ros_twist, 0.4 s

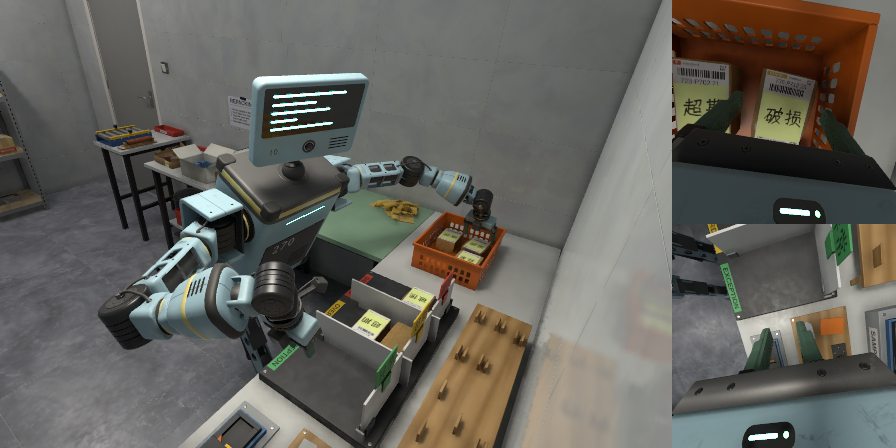R 465 -332 291, -2 34 -94, 100 7 0, 34. L 481 750 98, 1 35 -94, 100 -5 0, 107. Base. Camera 852 -727 885, -54 69 -48, 77 64 4

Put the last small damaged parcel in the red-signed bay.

right_twist: {linear: {x: 0.000, y: 0.000, z: 0.000}, angular: {x: 0.00, y: 0.00, z: 0.00}}
right_gripper: {position: 0.034}
left_twist: {linear: {x: 0.000, y: 0.000, z: -0.007}, angular: {x: 0.00, y: 0.00, z: 0.00}}
left_gripper: {position: 0.107}
cmd_vel: {linear: {x: 0.000, y: 0.000}, angular: {z: 0.000}}
